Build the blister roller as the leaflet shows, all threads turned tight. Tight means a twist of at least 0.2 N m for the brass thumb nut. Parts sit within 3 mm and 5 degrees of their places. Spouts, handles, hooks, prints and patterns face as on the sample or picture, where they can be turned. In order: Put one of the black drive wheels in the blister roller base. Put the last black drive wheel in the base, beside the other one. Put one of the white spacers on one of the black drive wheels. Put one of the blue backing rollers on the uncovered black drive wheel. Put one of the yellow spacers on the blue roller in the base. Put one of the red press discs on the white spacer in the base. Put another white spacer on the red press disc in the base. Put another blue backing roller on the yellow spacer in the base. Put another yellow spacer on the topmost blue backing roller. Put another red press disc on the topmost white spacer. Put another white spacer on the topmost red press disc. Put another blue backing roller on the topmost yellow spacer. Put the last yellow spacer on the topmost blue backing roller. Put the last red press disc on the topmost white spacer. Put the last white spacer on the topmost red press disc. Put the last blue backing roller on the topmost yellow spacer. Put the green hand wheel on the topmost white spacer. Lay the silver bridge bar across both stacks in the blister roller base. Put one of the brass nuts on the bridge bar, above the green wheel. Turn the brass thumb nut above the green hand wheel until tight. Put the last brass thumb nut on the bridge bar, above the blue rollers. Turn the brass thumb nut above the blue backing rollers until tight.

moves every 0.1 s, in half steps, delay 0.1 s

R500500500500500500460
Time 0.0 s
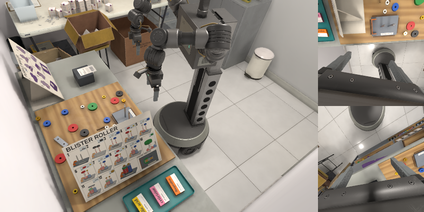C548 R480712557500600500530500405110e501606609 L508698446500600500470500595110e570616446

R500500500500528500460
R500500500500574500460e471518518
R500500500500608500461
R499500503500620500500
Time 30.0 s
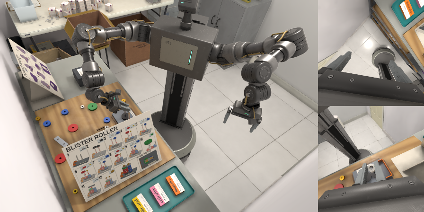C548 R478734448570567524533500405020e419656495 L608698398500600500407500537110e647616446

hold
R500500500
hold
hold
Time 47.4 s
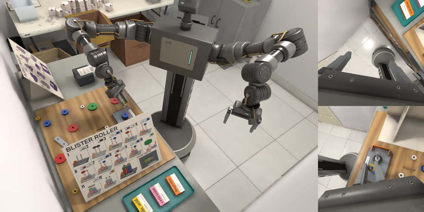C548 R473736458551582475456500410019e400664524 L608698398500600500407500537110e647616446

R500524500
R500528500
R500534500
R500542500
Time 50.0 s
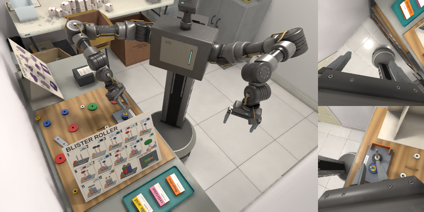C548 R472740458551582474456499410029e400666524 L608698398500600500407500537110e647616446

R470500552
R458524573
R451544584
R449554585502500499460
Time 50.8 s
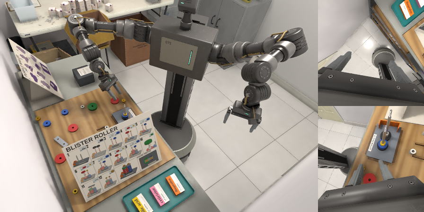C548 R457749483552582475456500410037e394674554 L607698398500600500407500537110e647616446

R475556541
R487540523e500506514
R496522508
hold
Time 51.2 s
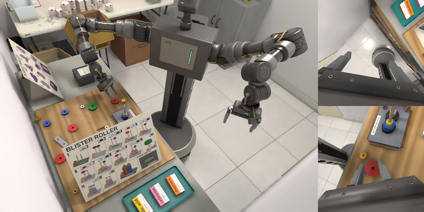C548 R452760492552582475456500410046e394679563 L607698398500600500407500537110e647616446

hold
hold
hold
hold
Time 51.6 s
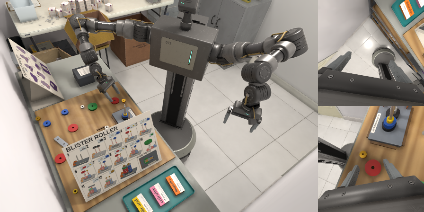C548 R451761493551582475456500410070e394679563 L608698398500600500407500537110e647616446

hold
R502510499
R501522497
R500530500
R498530501
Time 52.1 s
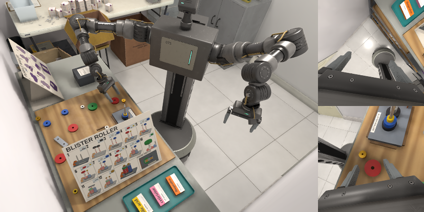C548 R452763492551582475456500410070e394679562 L608698398500600500407500537110e647616446

R500526500
R500520500498498501500
hold
hold
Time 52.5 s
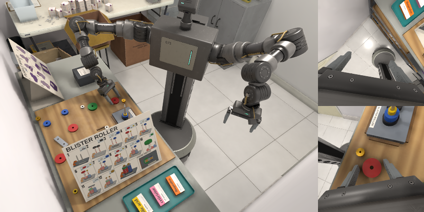C548 R452768492551582475456500410070e394681560 L607698398500600500407500537110e647616446

hold
R500500500500500500460
R500500500500500500460
R500500500500500500460
R500500500500500500460
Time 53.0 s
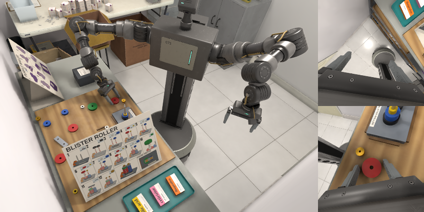C548 R451769492551582475457500410068e394681560 L607698398500600500407500537110e647616446

R500500500500500500460
R500500500500500500490
R499494498500502500490
R495486493500504500490
R489478481499512498500
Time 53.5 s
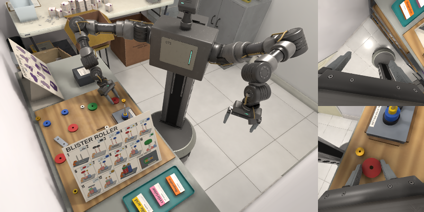C548 R451769492551582475456500410053e394681560 L607698398500600500407500537110e647616446

R481476465499522498500
R477474455500532500500
R479474451500538500500
R486474454500542500500
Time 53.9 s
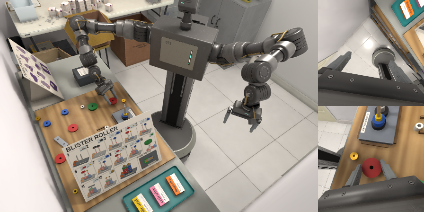C548 R449765487549582469447500415053e394680561 L608698398500600500407500537110e647616446

R489474459500542500500
R493472461500542500500
R497474463500542500500
R499476467500540500500e500486476
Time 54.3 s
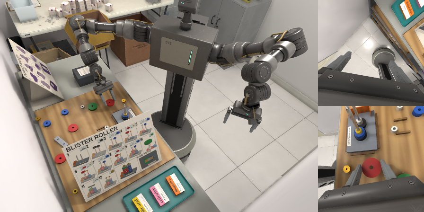C548 R446759478537582456423500436053e394679560 L607698398500600500407500537110e647616446

R501476470500540500500
R505474472500540500500
R506476474498542501500
R506476474500542500500
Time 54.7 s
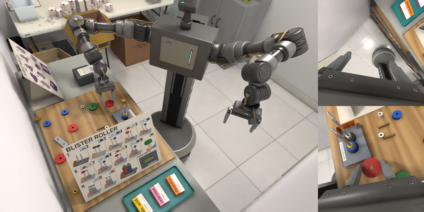C548 R446754471523582448408500460053e394677555 L607698398500600500407500537110e647616446

R507476476500542500500
R510476476500540500500e511462413
R511478478501542502500
R513480479503542501500
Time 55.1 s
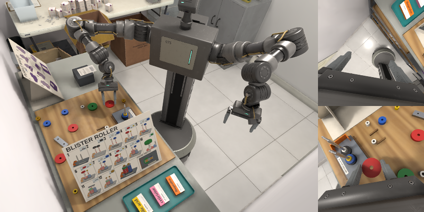C548 R448749466507582443401500488053e395672542 L607698398500600500407500537110e647616446

R515478480502542499500
R515478480500542500500
R515480483501542502500
R518480483501542502500
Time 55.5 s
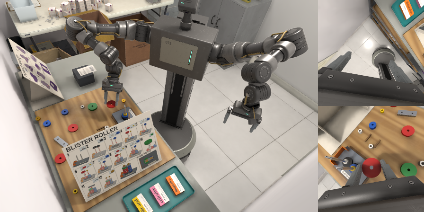C548 R450745463493582443401501512053e403660519 L607698398500600500407500537110e647616446

R518480483500542500500e612418377
R518480483500544500500
R519480485500544500500
R521482485502544499500
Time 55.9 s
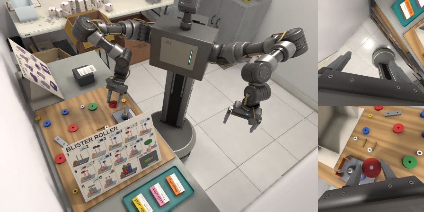C548 R454741459476582448410500543053e424645495 L608698398500600500407500537110e647616446

R523482487502542499500e612446448
R524484486500542500500e612444458
R524484486500542500500e598458467
R527484486500542500500e577476474
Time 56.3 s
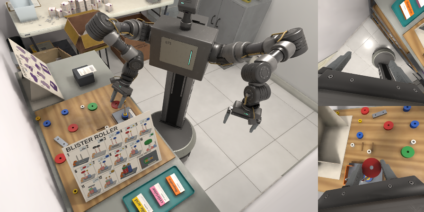C548 R458737456462582458426500567053e447634483 L607698398500600500407500537110e647616446

R527486486500542500500e566484479
R528490488500540500500e562490482
R527490486500540500500
R530490487500542500500e562492484
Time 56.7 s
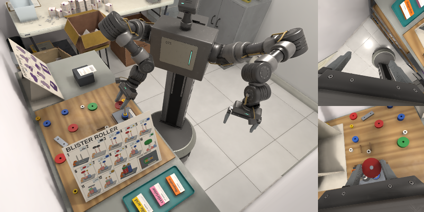C548 R463735454452582469445500584053e461630479 L608698398500600500407500537110e647616447

R534494486500542500500e571488488
R536498485500540500500e568496485
R538504484500538500500e555512482
R531506486500532500500
